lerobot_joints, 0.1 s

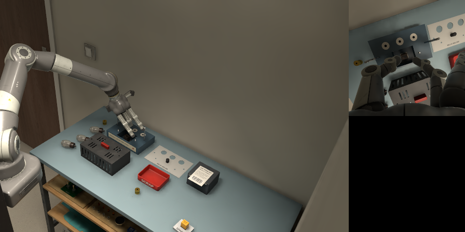R joints -31 62 -63 95 50 50 59, 703 -175 146, 24 -26 -94, -57 -82 8, 30, tips 0 -27 176, 30 125 157, 0 26 178, -30 125 157. Torso joints 874. Base. Camera -629 -861 1272, 77 25 -58, 37 -93 9
{"j1.pos": -31.1, "j2.pos": 62.4, "j3.pos": -62.7, "j4.pos": 95.1, "j5.pos": 50.3, "j6.pos": 50.0, "j7.pos": 59.5, "grip.pos": 19, "thumb_x.pos": 0.0, "thumb_y.pos": -27.4, "thumb_z.pos": 175.8, "index_x.pos": 30.3, "index_y.pos": 124.5, "index_z.pos": 157.2, "middle_x.pos": 0.0, "middle_y.pos": 25.6, "middle_z.pos": 178.2, "ring_x.pos": -30.3, "ring_y.pos": 125.0, "ring_z.pos": 156.8, "t1.pos": 873.6, "forward.pos": 0.0, "left.pos": 0.0, "turn_left.pos": 0.0}

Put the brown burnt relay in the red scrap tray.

{"j1.pos": -30.1, "j2.pos": 64.0, "j3.pos": -60.7, "j4.pos": 95.0, "j5.pos": 52.8, "j6.pos": 47.7, "j7.pos": 59.1, "grip.pos": 23, "thumb_x.pos": 0.0, "thumb_y.pos": -30.6, "thumb_z.pos": 175.7, "index_x.pos": 30.3, "index_y.pos": 124.2, "index_z.pos": 157.9, "middle_x.pos": 0.0, "middle_y.pos": 28.4, "middle_z.pos": 178.2, "ring_x.pos": -30.3, "ring_y.pos": 124.3, "ring_z.pos": 157.2, "t1.pos": 873.6, "forward.pos": 0.0, "left.pos": 0.0, "turn_left.pos": 0.0}
